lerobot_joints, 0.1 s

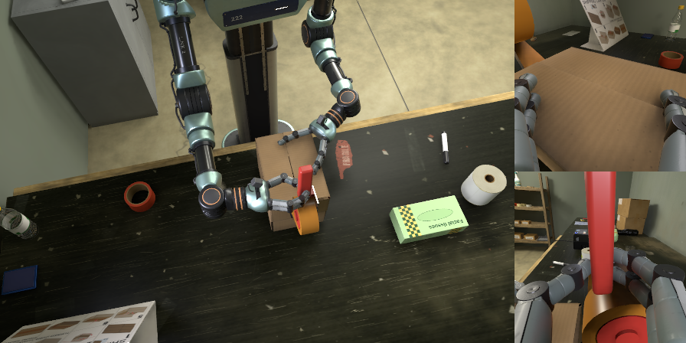R joints 43 3 48 91 -85 -5, 655 -35 355, 12 99 -2, 99 -12 11, 15, tips 0 -15 145, 12 17 147, -12 17 147. L joints -10 -4 103 70 -64 5, 469 19 208, 46 -86 -23, -89 -46 -7, 126, tips 0 75 146, 12 -74 147, -12 -74 147. Torso joints 871. Base. Camera 1082 -213 1318, -47 7 -88, 25 97 -5
{"right_j1.pos": 42.7, "right_j2.pos": 3.1, "right_j3.pos": 48.4, "right_j4.pos": 91.1, "right_j5.pos": -85.2, "right_j6.pos": -5.3, "right_grip.pos": 12, "right_thumb_x.pos": 0.0, "right_thumb_y.pos": -15.4, "right_thumb_z.pos": 145.0, "right_index_x.pos": 11.5, "right_index_y.pos": 17.5, "right_index_z.pos": 146.9, "right_middle_x.pos": -11.5, "right_middle_y.pos": 16.8, "right_middle_z.pos": 147.4, "left_j1.pos": -10.2, "left_j2.pos": -3.7, "left_j3.pos": 102.8, "left_j4.pos": 70.0, "left_j5.pos": -64.0, "left_j6.pos": 5.2, "left_grip.pos": 100, "left_thumb_x.pos": 0.0, "left_thumb_y.pos": 75.1, "left_thumb_z.pos": 145.6, "left_index_x.pos": 11.5, "left_index_y.pos": -74.2, "left_index_z.pos": 146.5, "left_middle_x.pos": -11.5, "left_middle_y.pos": -74.2, "left_middle_z.pos": 147.1, "t1.pos": 871.0, "forward.pos": 0.0, "left.pos": 0.0, "turn_left.pos": 0.0}

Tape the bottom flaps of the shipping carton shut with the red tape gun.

{"right_j1.pos": 41.2, "right_j2.pos": 3.1, "right_j3.pos": 51.1, "right_j4.pos": 90.8, "right_j5.pos": -85.3, "right_j6.pos": 3.0, "right_grip.pos": 0, "right_thumb_x.pos": 0.0, "right_thumb_y.pos": 9.5, "right_thumb_z.pos": 132.4, "right_index_x.pos": 11.5, "right_index_y.pos": -7.0, "right_index_z.pos": 136.0, "right_middle_x.pos": -11.5, "right_middle_y.pos": -8.9, "right_middle_z.pos": 135.7, "left_j1.pos": -10.2, "left_j2.pos": -3.7, "left_j3.pos": 102.1, "left_j4.pos": 69.8, "left_j5.pos": -63.8, "left_j6.pos": 4.8, "left_grip.pos": 100, "left_thumb_x.pos": 0.0, "left_thumb_y.pos": 72.8, "left_thumb_z.pos": 146.6, "left_index_x.pos": 11.5, "left_index_y.pos": -73.3, "left_index_z.pos": 147.4, "left_middle_x.pos": -11.5, "left_middle_y.pos": -74.3, "left_middle_z.pos": 147.4, "t1.pos": 870.9, "forward.pos": 0.1, "left.pos": 0.0, "turn_left.pos": 0.0}
